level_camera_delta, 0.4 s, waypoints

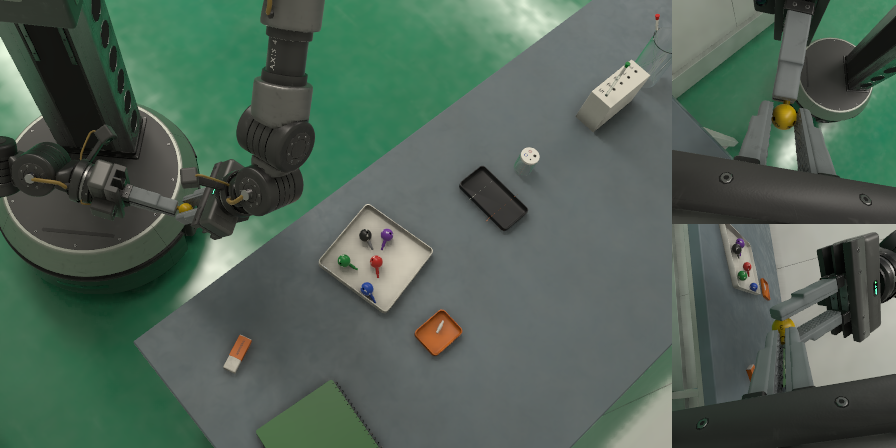R -193 1104 522, 97 11 -24, 10 -99 -6, 5. L -162 1101 517, -64 75 16, 26 1 97, 22. Camera 1246, 6 91 41, 100 -7 0

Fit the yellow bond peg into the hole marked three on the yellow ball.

R497500501500500500495 L498500501500500501478
